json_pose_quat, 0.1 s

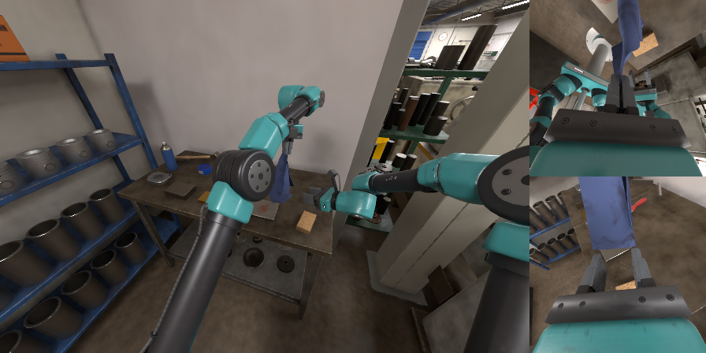R 626 -78 194, 52 80 -30, 84 -54 -1, 41. L 694 29 351, -21 2 -98, 39 -92 -10, 2. Camera 57 14 659, 81 13 -57, 16 -99 0
{"right": {"position": [0.626, -0.078, 0.194], "rotation": [0.286, -0.709, -0.383, -0.519], "gripper": 0.041}, "left": {"position": [0.694, 0.029, 0.351], "rotation": [0.029, -0.973, -0.203, 0.104], "gripper": 0.002}}

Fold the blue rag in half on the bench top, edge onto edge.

{"left": {"gripper": 0.000}}
